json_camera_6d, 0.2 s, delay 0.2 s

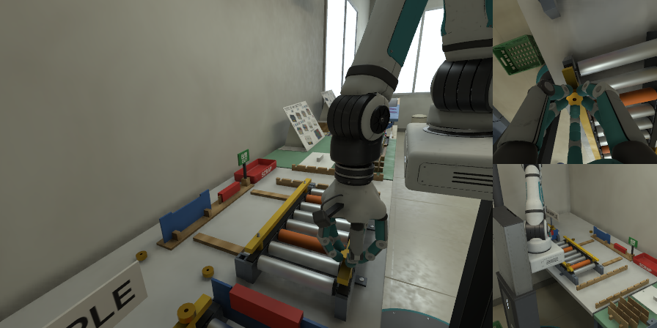R 191 166 454, 8 95 32, 20 -32 92, 21, tips 0 -19 146, 17 -5 147, 11 15 147, -10 15 146, -18 -6 146. Base. Camera 421, -8 -95 -31
{"arm": {"position": [0.191, 0.166, 0.454], "rotation": [-0.977, 0.011, 0.214, 0.199, -0.325, 0.924], "gripper": 0.021, "thumb": [0.000, -0.019, 0.146], "index": [0.017, -0.005, 0.147], "middle": [0.011, 0.015, 0.147], "ring": [-0.010, 0.015, 0.146], "little": [-0.018, -0.006, 0.146]}, "base": [0.000, 0.000, 0.000]}

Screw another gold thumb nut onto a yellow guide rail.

{"arm": {"position": [0.190, 0.167, 0.454], "rotation": [-0.701, -0.173, 0.692, 0.709, -0.272, 0.650], "gripper": 0.007, "thumb": [0.000, -0.008, 0.140], "index": [-0.001, 0.002, 0.135], "middle": [-0.002, 0.000, 0.135], "ring": [-0.002, 0.000, 0.136], "little": [-0.002, 0.002, 0.137]}, "base": [0.000, 0.000, 0.000]}
